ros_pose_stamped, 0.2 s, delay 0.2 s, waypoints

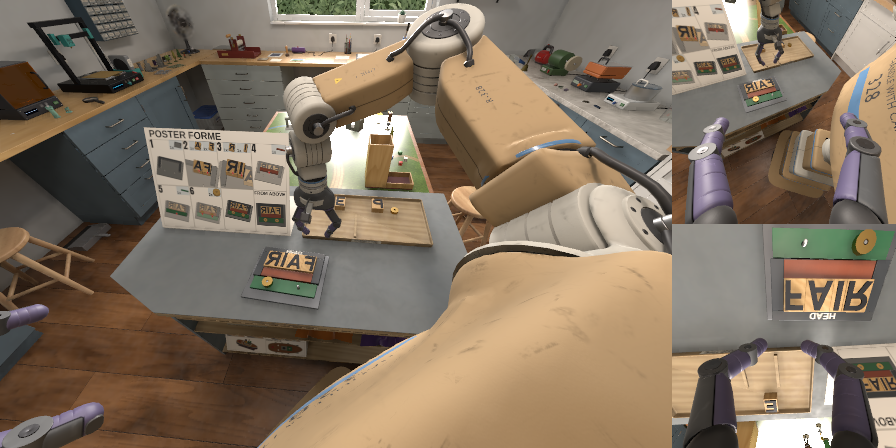R 397 -274 106, 0 0 -100, 80 61 0, 39, tips 0 -28 146, 0 28 147. L 262 87 346, 13 -77 -63, -95 -28 16, 126, tips 0 75 146, 0 -74 147. Base. Head -42 47. Camera 80 -53 545, 51 -46 -73, -67 -74 0
right_pose: {position: {x: 0.3975, y: -0.2744, z: 0.1061}, orientation: {x: 0.444, y: 0.896, z: 0.002, w: 0.000}}
right_gripper: {position: 0.0386}
right_thumb: {thumb_x: 0.0000, thumb_y: -0.0276, thumb_z: 0.1458}
right_index: {index_x: 0.0000, index_y: 0.0276, index_z: 0.1468}
left_pose: {position: {x: 0.2619, y: 0.0874, z: 0.3463}, orientation: {x: 0.744, y: -0.512, z: 0.298, w: 0.310}}
left_gripper: {position: 0.1261}
left_thumb: {thumb_x: 0.0000, thumb_y: 0.0746, thumb_z: 0.1460}
left_index: {index_x: 0.0000, index_y: -0.0741, index_z: 0.1465}
base: {forward: 0.0000, left: 0.0000, turn_left: 0.000}
head: {pan: -0.733, tilt: 0.816}

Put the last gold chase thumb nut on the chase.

right_pose: {position: {x: 0.3921, y: -0.3285, z: 0.1058}, orientation: {x: 0.369, y: 0.929, z: 0.002, w: -0.001}}
right_gripper: {position: 0.0388}
right_thumb: {thumb_x: 0.0000, thumb_y: -0.0282, thumb_z: 0.1459}
right_index: {index_x: 0.0000, index_y: 0.0277, index_z: 0.1467}
left_pose: {position: {x: 0.2622, y: 0.0878, z: 0.3462}, orientation: {x: 0.744, y: -0.512, z: 0.298, w: 0.310}}
base: {forward: 0.0001, left: 0.0000, turn_left: 0.000}
